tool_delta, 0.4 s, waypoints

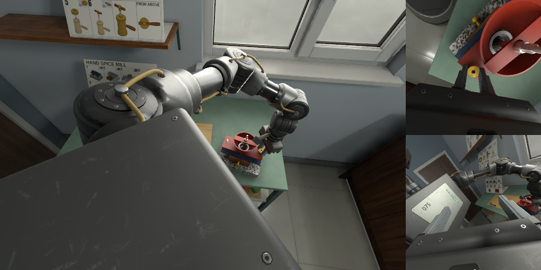R 321 226 -3, -79 7 61, 59 36 72, 110. L 266 697 420, -10 99 3, -19 -5 98, 25. Head 60 54. Camera 827, 0 81 59, 100 0 0

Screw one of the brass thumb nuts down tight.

R500500500500500500500 L500500499500500616496
